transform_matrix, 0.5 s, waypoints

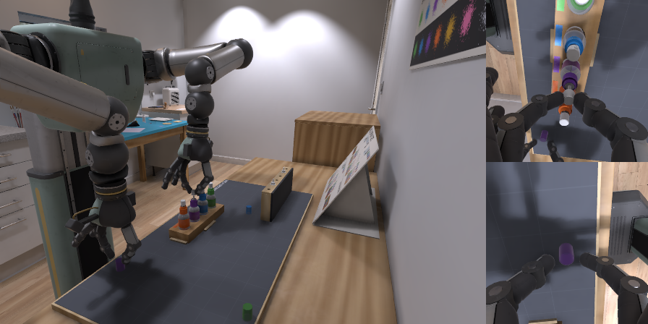R 361 -247 57, -4 0 -100, -100 1 4, 26, tips 0 -23 145, 23 102 129, 0 21 147, -23 102 129. L 415 -18 139, -5 -11 -99, 100 0 -5, 8, tips 0 15 144, 23 -79 145, 0 -10 146, -23 -79 145. Base. Camera 815 -634 440, -36 89 -29, 92 38 2
right matrix: -0.008 -0.999 -0.042 0.361 -1.000 0.008 0.004 -0.247 -0.004 0.042 -0.999 0.057; gripper: 0.026; thumb: 0.000 -0.023 0.145; index: 0.023 0.102 0.129; middle: 0.000 0.021 0.147; ring: -0.023 0.102 0.129
left matrix: -0.007 0.999 -0.054 0.415 0.994 0.000 -0.113 -0.018 -0.113 -0.054 -0.992 0.139; gripper: 0.008; thumb: 0.000 0.015 0.144; index: 0.023 -0.079 0.145; middle: 0.000 -0.010 0.146; ring: -0.023 -0.079 0.145
base: 0.000 0.000 0.000

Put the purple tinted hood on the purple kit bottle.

right matrix: -0.009 -0.999 -0.042 0.360 -1.000 0.009 0.006 -0.247 -0.005 0.042 -0.999 0.042; gripper: 0.027; thumb: 0.000 -0.022 0.145; middle: 0.000 0.022 0.147
left matrix: -0.007 0.999 -0.054 0.415 0.994 0.001 -0.113 -0.017 -0.113 -0.054 -0.992 0.128; gripper: 0.000; thumb: 0.000 0.008 0.141; index: 0.023 -0.078 0.145; middle: 0.000 0.001 0.141; ring: -0.023 -0.078 0.145
